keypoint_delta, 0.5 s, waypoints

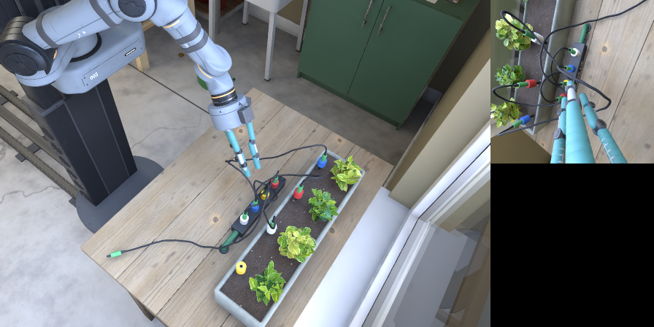R 55 847 578, 35 82 -45, -91 18 -37, 32. Base. Camera 973, 4 82 57, 100 -5 0

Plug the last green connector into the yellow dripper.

R424500455430538513453490482 B500500500
